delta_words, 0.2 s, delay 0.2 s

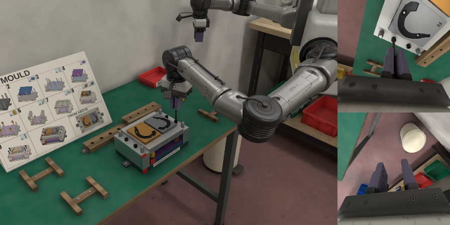R 151 567 1499, 0 100 0, -3 0 100, 31. L 29 592 926, 0 100 1, -89 0 46, 6. Base. Camera 754, 0 56 83, 100 -1 0

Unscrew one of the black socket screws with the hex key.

R up 1 L away 1 cw 54 close 6 B500500500
